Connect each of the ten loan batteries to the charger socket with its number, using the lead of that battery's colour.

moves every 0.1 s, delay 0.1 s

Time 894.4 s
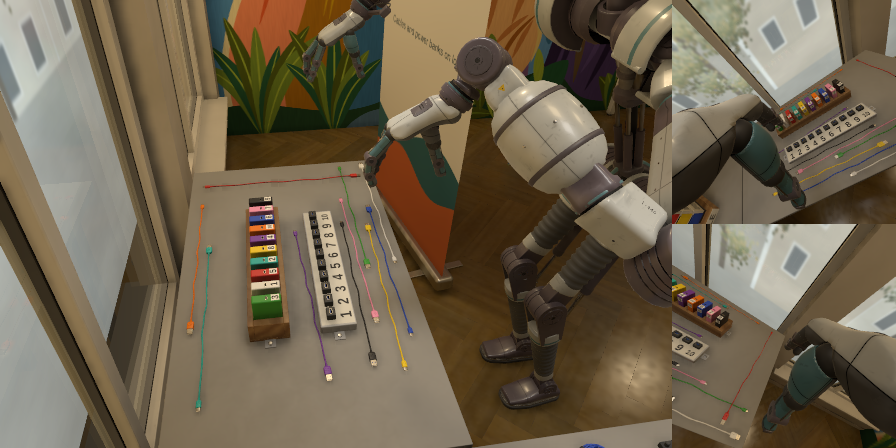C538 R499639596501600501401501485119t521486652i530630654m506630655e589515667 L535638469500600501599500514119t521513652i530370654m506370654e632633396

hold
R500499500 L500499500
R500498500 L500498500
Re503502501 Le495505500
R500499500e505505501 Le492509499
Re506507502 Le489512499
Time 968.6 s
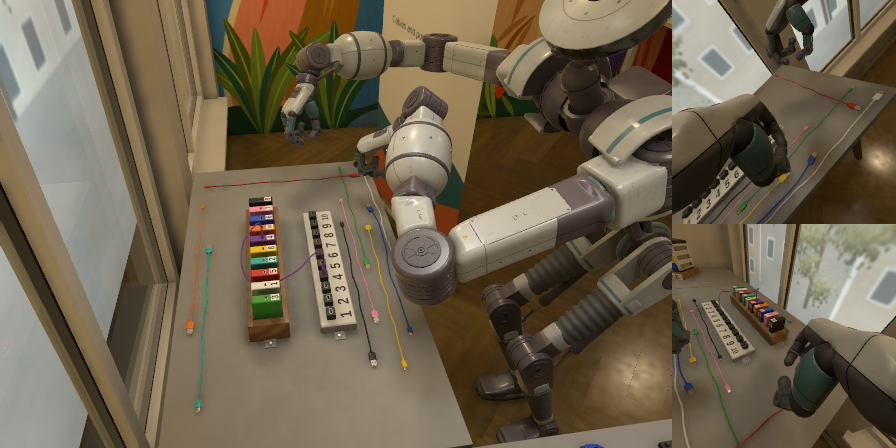C538 R479685582524592470429496430010t524537633i526580635m509554593e583648667 L524684545500600499597499476000t523450633i528434635m509444580e539655426

L486449523501517500500t501498499m500501505e490456506
L487449521501516500500e493470508
L490447517501515499500m500500502e495472508
L492447513501513499500i501501500e496473507
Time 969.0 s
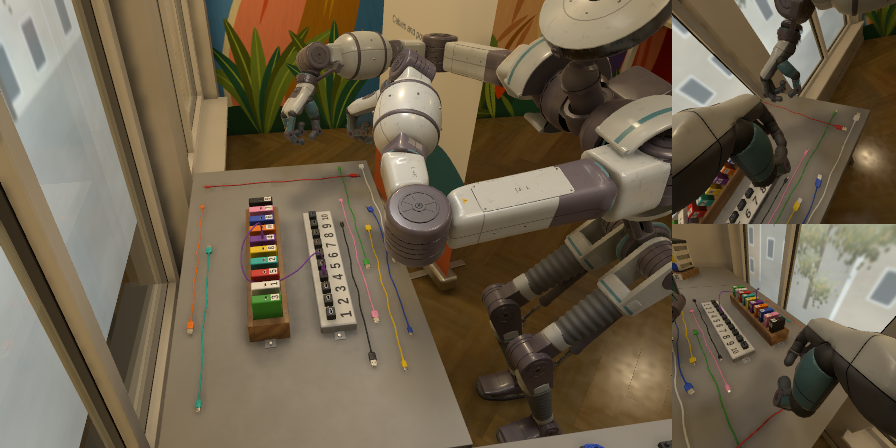C538 R479685582524592470429496430010t524537633i526580635m509554593e583648667 L519663554501600499589499454000t523450633i528434635m509446584e536639430

L494446509501512500500t501499499e497472505
L497449505501510500500e498473503
L493453502501507500500i500501499e499475502
L482461499e499481505
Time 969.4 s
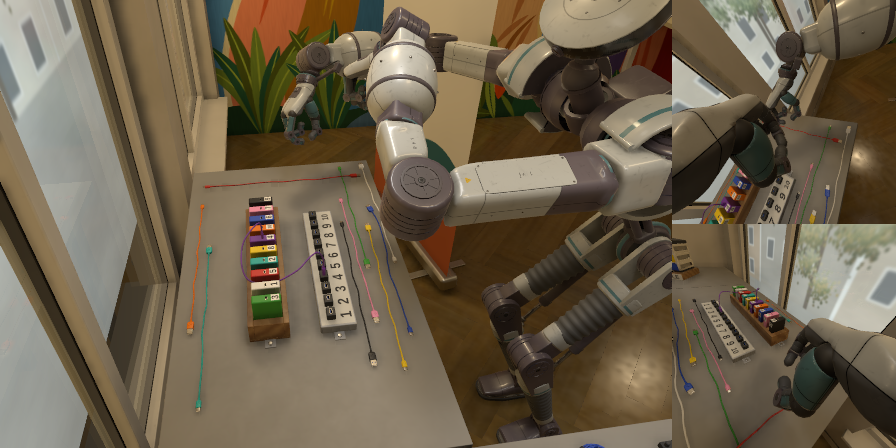C538 R479685582524592470429495430010t524537633i526580635m509554593e583647667 L516641556501600500581499441000t524451633i529434635m509445585e535627432

R500500498 L472467498e499485505
R501500494 L468470498e500483503
R501499491 L468471498
R502499490 L470473497
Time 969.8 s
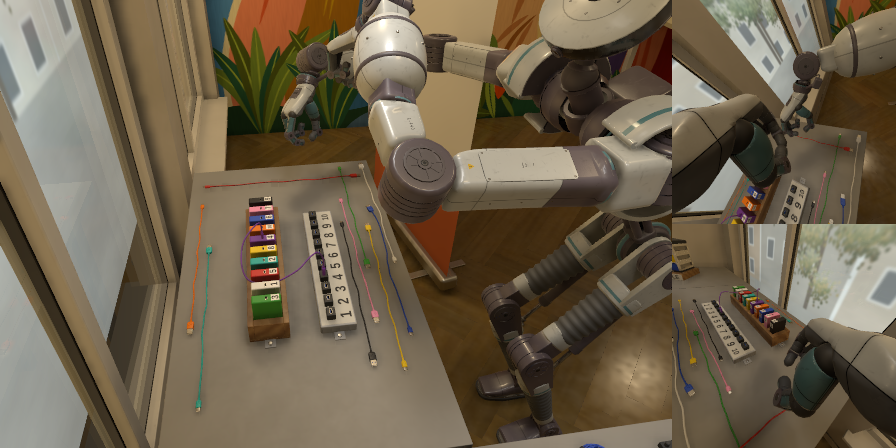C538 R479684580524592470429495430010t524537633i526580635m509554593e582648666 L504627555501600500581499441000t524450633i528434635m509445585e534619434

R503499490 L470475497
R502499491 L469476498
R501499492501500500500 L469479498
R501500492 L469480498
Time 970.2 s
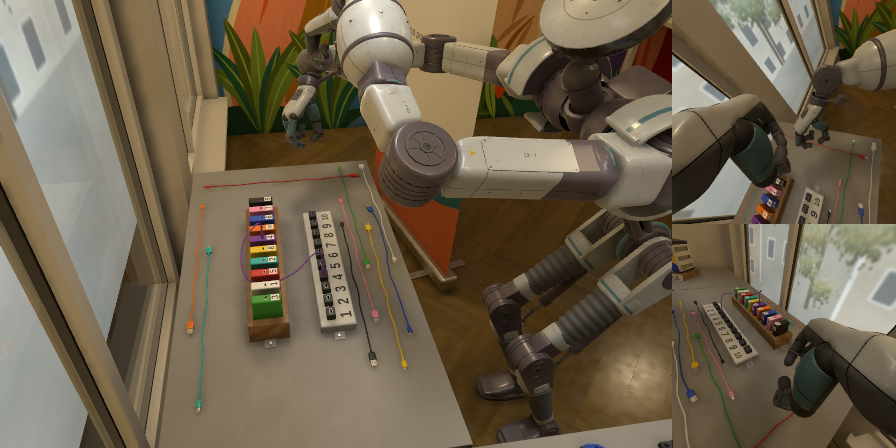C538 R480684576524592470429496430010t524537633i526580635m509554593e581648666 L491617554502600500581499441000t524450633i528434635m509445585e534614438

R501499494 L475483499
L487492499
L497498500
hold
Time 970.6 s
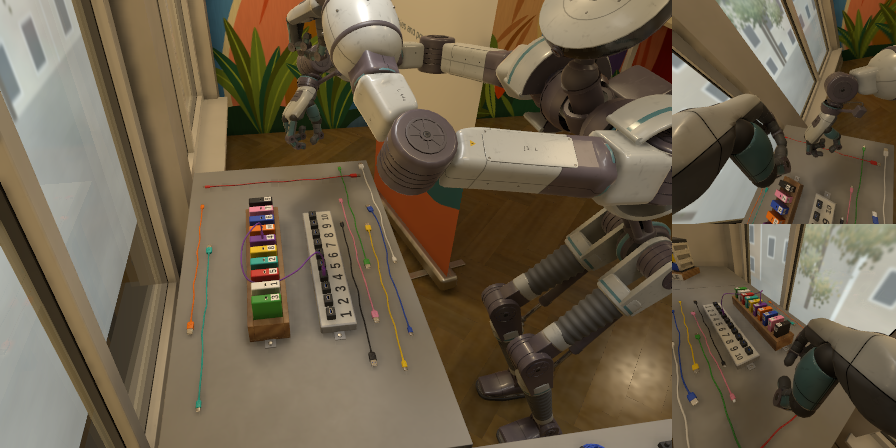C538 R480684574524593471429496430010t524537633i526580635m509554593e581649665 L484613554501600500581499441000t524450633i528434635m509445585e534611440

hold
R499501508 L507509488500497501500i501500500m500500501
R498501516 L514518476500494500500t500504500i499495501m500500504e504510469
R497500518 L520524465500491500500t500509500i499490501m500500507e506514460
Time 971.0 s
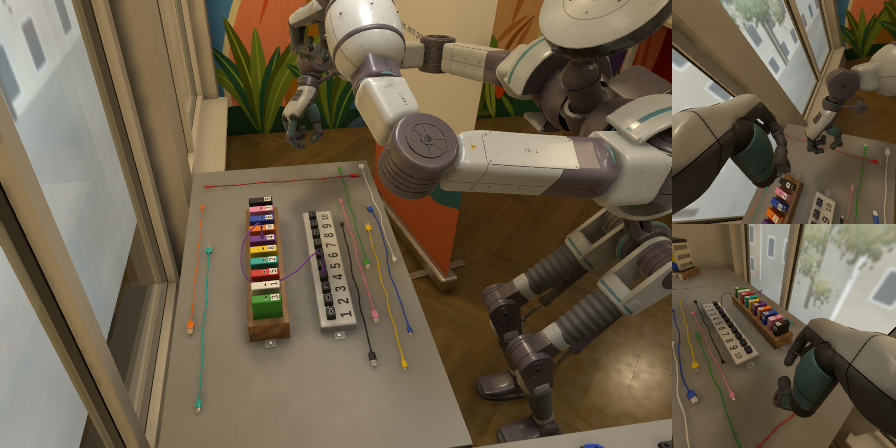C538 R480684578524592470428496430010t524537633i526580635m509554593e582648666 L487617549500600500583500445000t524451633i529433635m508446586e535613434

R498499514 L523526461500490500500t500511500i498489500m500500507
R499500508 L524529460500490500500t500508500i499493500
R499500503 L523529461500490499500t500503500
L523529461499490499500
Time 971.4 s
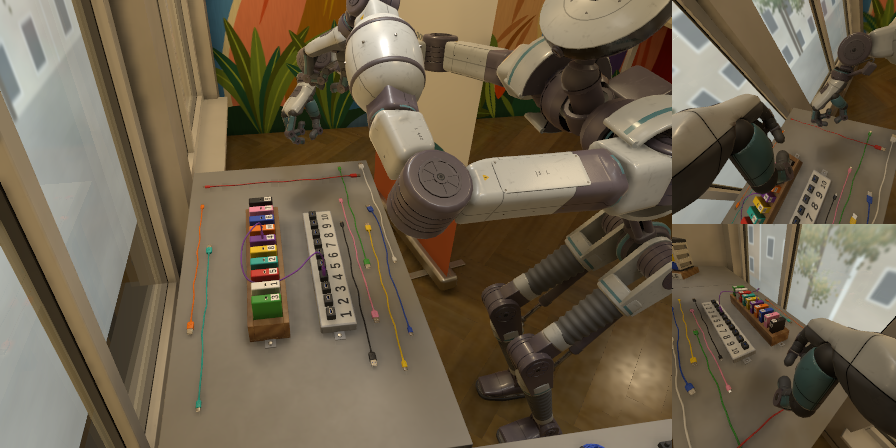C538 R479684582524592470428496430010t524537633i526580635m509554593e583648667 L497628533499600501591501458007t524461633i527422636m508446593e539622417

L524529461499490499500i500501500e514515462
L524529460499490499500
L524529460500490499500
L523529460500489499500t501499501
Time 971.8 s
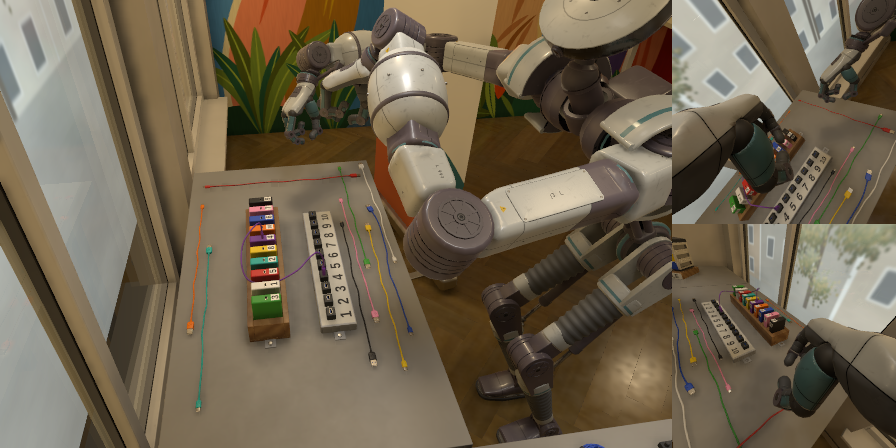C538 R479684582524592470428496430010t524537633i526580635m509554593e583648667 L507641516499600501596501471006t523461633i527423636m508446593e546629401

L523529460499489499500
L524529461499490499500e522514465
L524529461499490499500t500499500
L523529460499490499500
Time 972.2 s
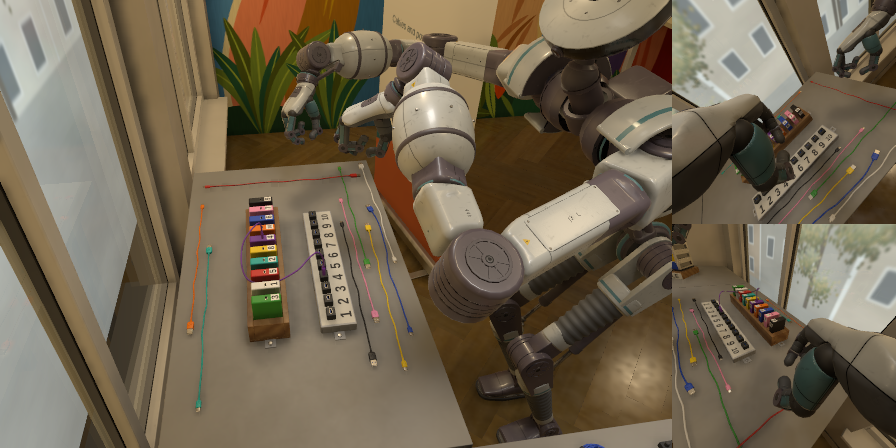C538 R479684582524592470428496430010t524537633i526580635m509554593e583648667 L517653499499600501599501486005t524460634i527423636m508446593e556636386

L523530461499490499500
L521534464499490500500
L519538467499490500500e528518473
L517543472500491499500e528519476
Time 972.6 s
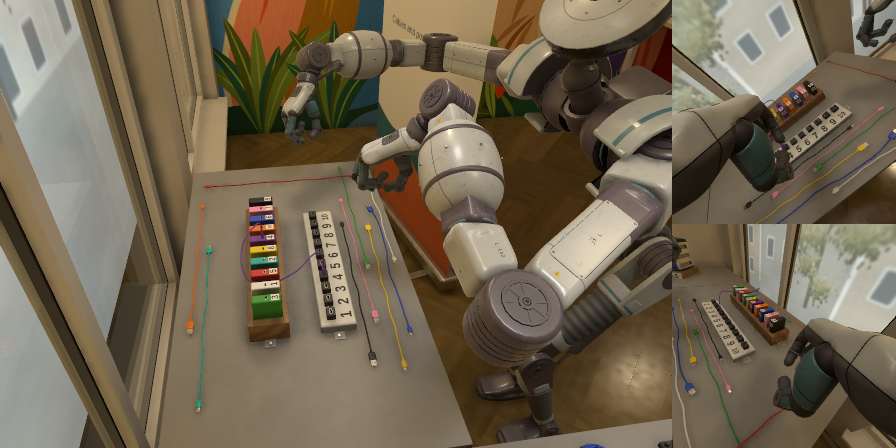C538 R479684582524592470428496430010t524537633i526580635m509554593e583648667 L526667484499600501600501501005t524460634i527423636m508446593e568645373

L514546477500492499500e526522480
L511550482499493500500e523526486
L508551486499494500500e521527490
L506552489500495500500e521527492
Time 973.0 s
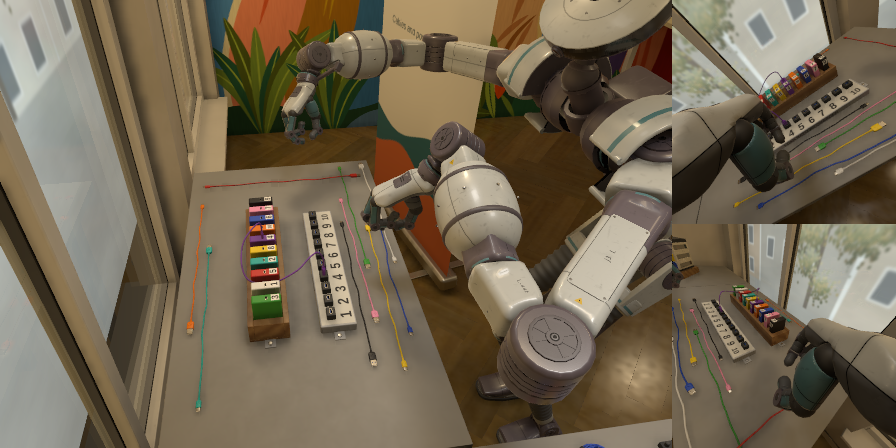C538 R479684582524593470428496430010t524537633i526580635m509554593e583647667 L532688476499600500599501512005t524460634i527423636m508446593e578655366

L505553491500495500500e519527494
L505551492500495500500e518525496
L505548492500495500500e518523495
L504540493500496500500e515518497
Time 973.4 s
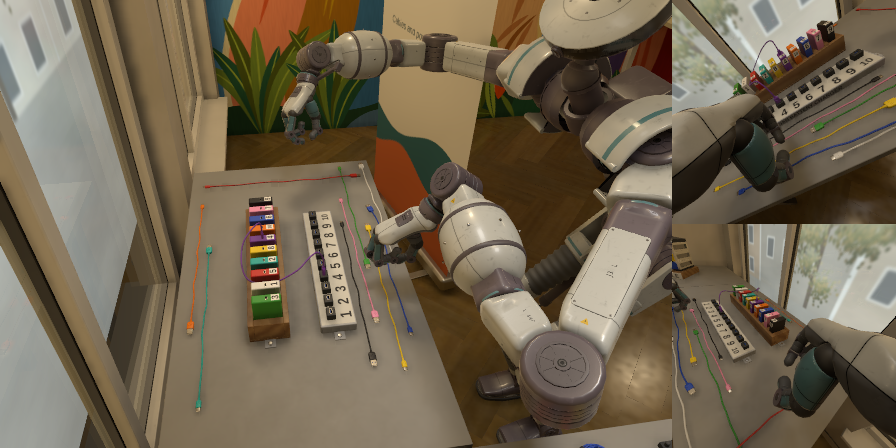C538 R479684582524593470428496430010t524537633i526580635m509554593e583648667 L534709472500600501598500519005t524459634i527423636m508446593e586666364

L503531495500497500500e511514498
L502516497
L501505499
hold
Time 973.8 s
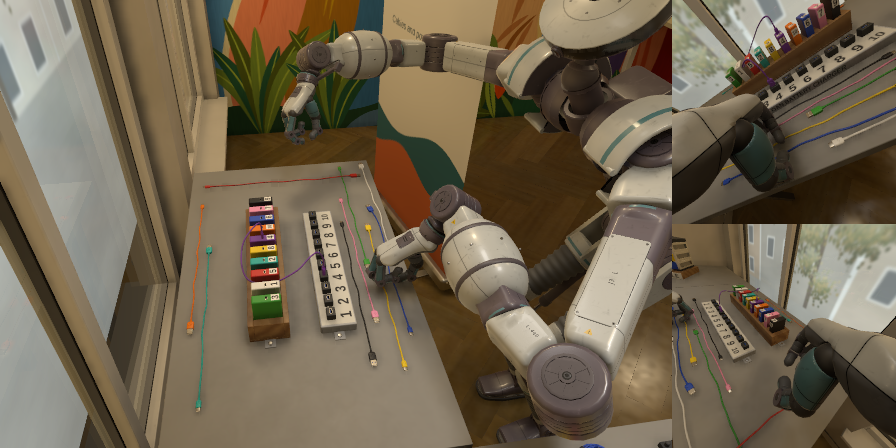C538 R479684582524593470428496430010t524537633i526580635m509554593e583648667 L535718470500600501598500522005t524459634i527423636m508446593e590670363

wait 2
L499502499499500500500
L500504499
L500505499
L500505500
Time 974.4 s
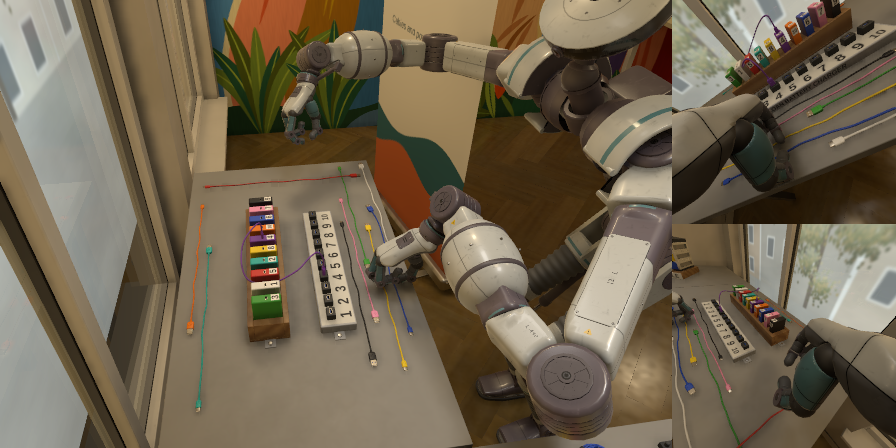C538 R479684582524592470429496430010t524537633i526580635m509554593e583648667 L535719470500600500598500522005t524459634i527423636m508446593e590670363

L500506500
L500506500
L501499500
Li499500501
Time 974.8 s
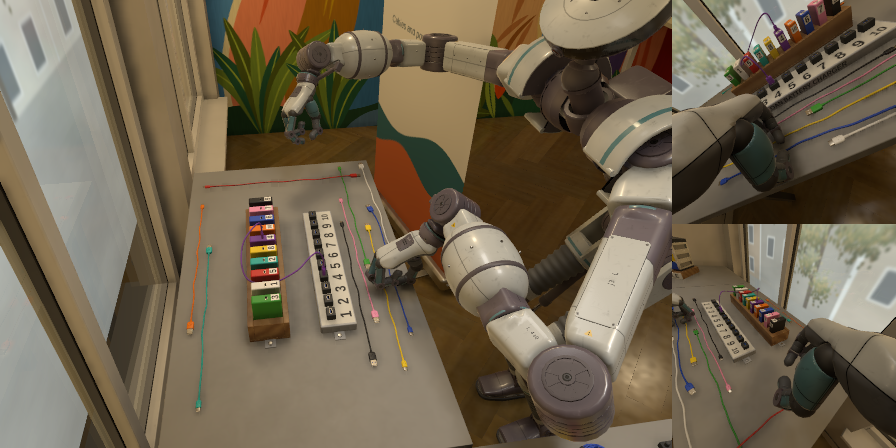C538 R479684582524593470429496430010t524537633i526580635m509554593e583648667 L534720470499600500598501522004t524459634i527424635m508446593e590671363

L500500500
hold
hold
hold
L501501500
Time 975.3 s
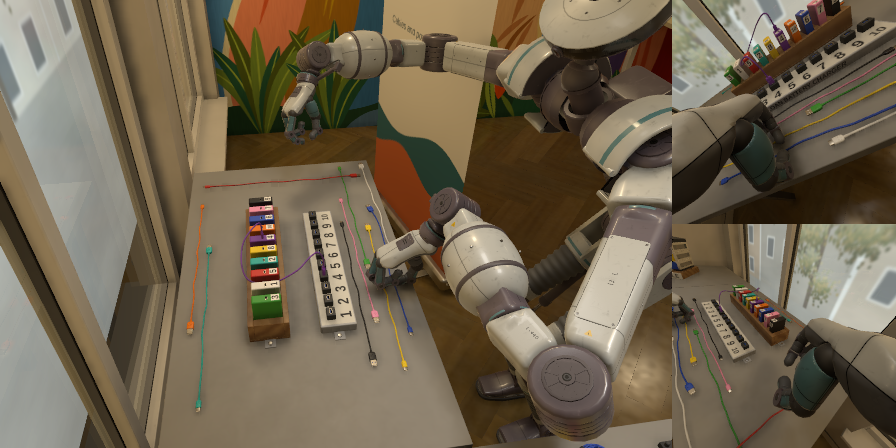C538 R479684582524593470429496430010t524537633i526580635m509554593e583648667 L535720470500600500598500522004t524459634i526424636m509446593e590671363

L501503500
L501505500
L500500500
hold
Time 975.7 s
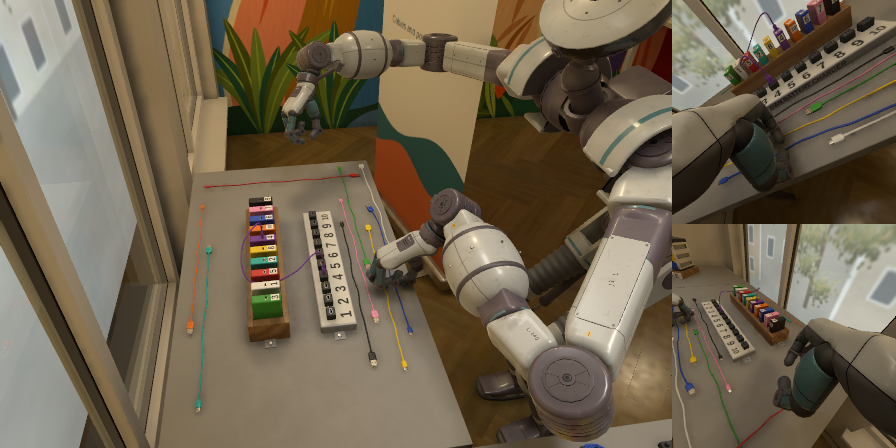C538 R479684582524593470429496430010t524537633i526580635m509554593e583648667 L535720470499600500598501522004t524459634i526424635m509446593e590671364

hold
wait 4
L501502500500500499500
L501503500501500499500
L500500500500500500500
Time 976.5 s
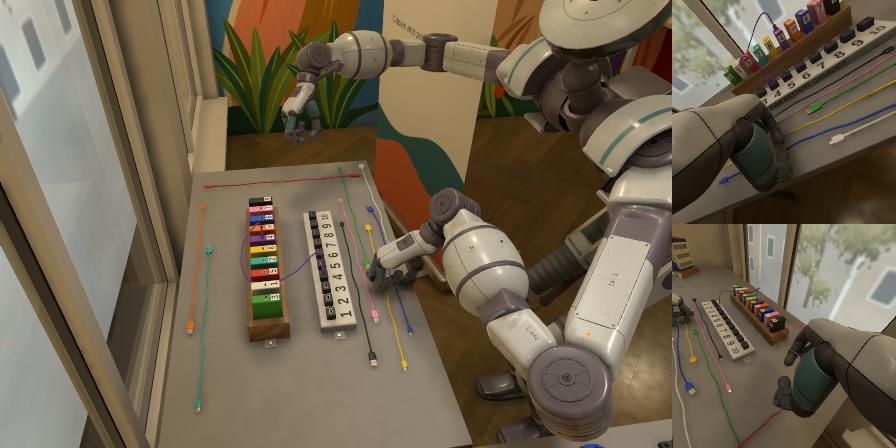C538 R479684582524592470429496430010t524537633i526580635m509554593e583648667 L535720470500600500598500522004t524459634i526423635m509446593e590671363

L501500500500500500500i500501500
hold
hold
hold
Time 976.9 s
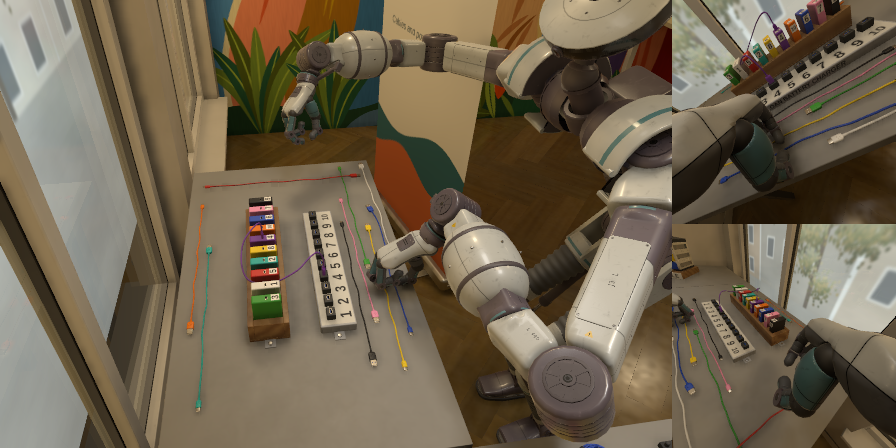C538 R479684582524592470429496430010t524537633i526580635m509554593e583648667 L535720470500600500598500522004t524459634i526424635m509446593e591671363

hold
Li500501500
L500500499500500499500t500496500i501504500
Lt500495500i501505500
Li501505500
Lt500496500i500505500
Lt500497500i500505500
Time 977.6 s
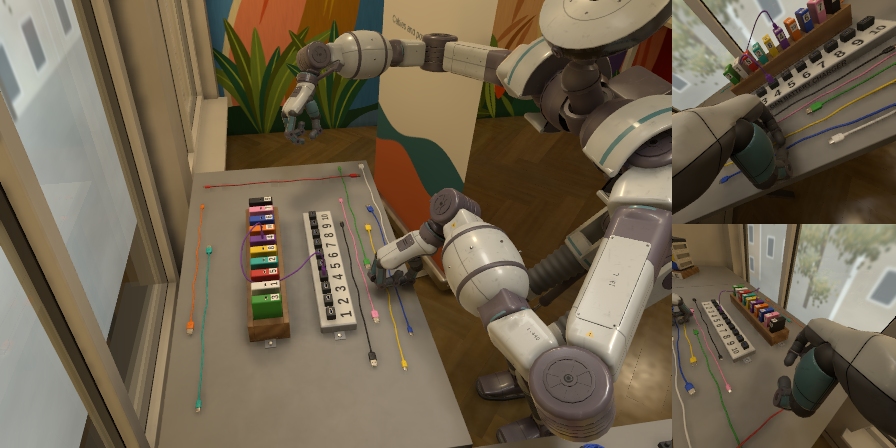C538 R479684582524593470429496430010t524537633i526580635m509554593e583648667 L535720470501600500598499522000t524455634i527429635m509446593e591671363

Lt500496500i500505500
L500501500t500496500i501505500
Lt500496499i501505499
Lt500495500i501505499
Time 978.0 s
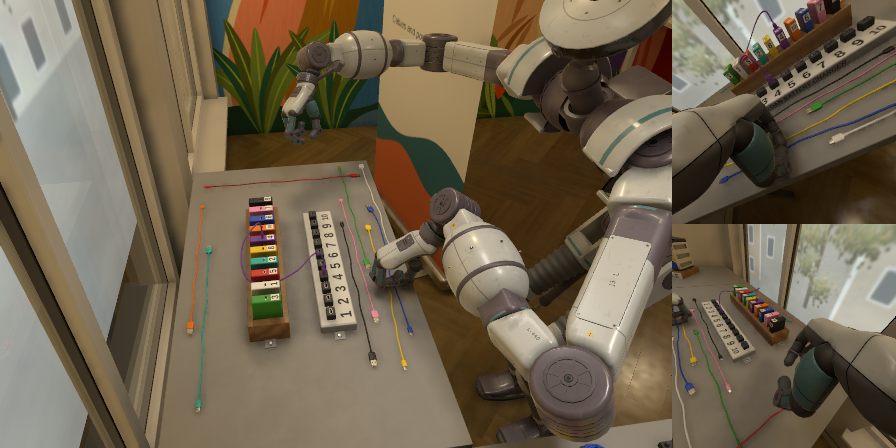C538 R479684582524593470429496430010t524537633i526580635m509554593e583648667 L535720470501600500598499522000t524451634i528434636m509446593e591671363

Li500501500
Lt500499499i500502499
Lt501496497i501505497m500500497
Lt500495496i501507496m500501496
Lt501492495i502509495
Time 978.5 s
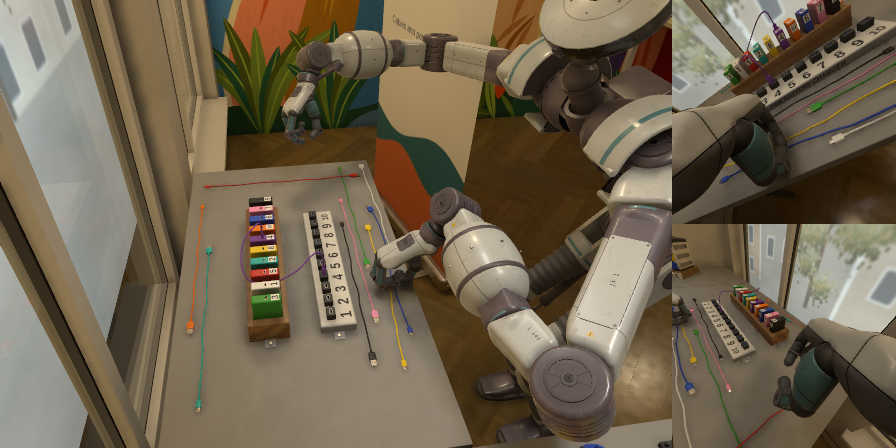C538 R479684582524592470429496430010t524537633i526580635m509554593e583648667 L535720470501600500598499522000t524450634i528434636m509445591e591671363

Lt501489494i502511494m500500496
Lm500500496
Lm500500496
Lm500500496
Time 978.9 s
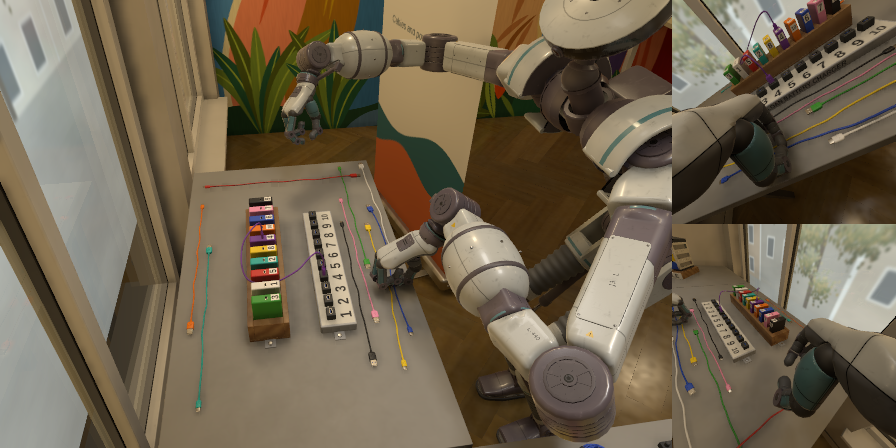C538 R479684582524592470429496430010t524537633i526580635m509554593e583648667 L535720470501600500598499522000t524450634i528435636m509446586e591671363

Lm500500496
Lm500500496
Lm500500496
Lm500499497
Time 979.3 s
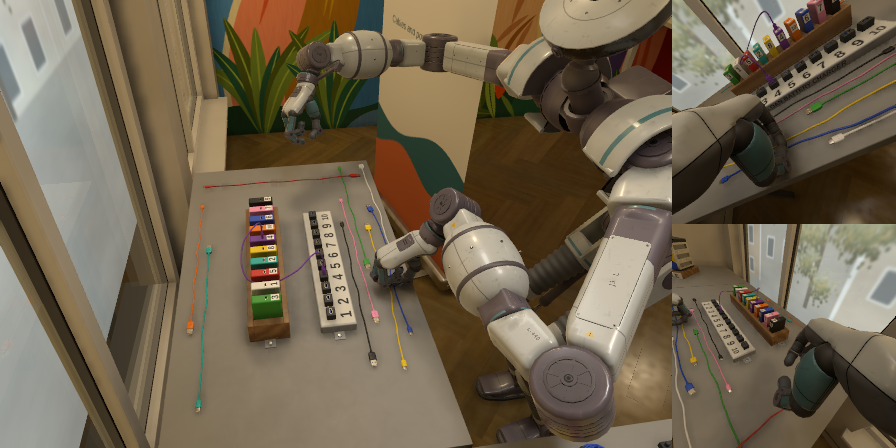C538 R479684582524592470429496430010t524537633i526580635m509554593e583648667 L535720470501600500598499522000t524450634i528435636m509446582e591671363

L500493501
L500481503500501500500m500498499
L497470512500504501500m500499499
L493464524500507501500e472486515
